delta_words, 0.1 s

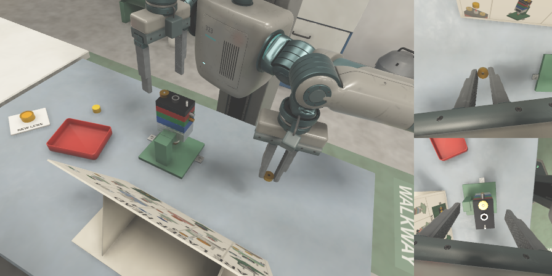R -71 388 558, 0 100 0, 63 0 77, 100. L 193 494 360, -1 100 1, -97 -1 26, 24. Camera 1495, 7 73 68, 100 -9 0

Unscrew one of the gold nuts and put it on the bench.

R right 0 tipaway 0 L right 42 down 31 near 35 cw 12 close 23
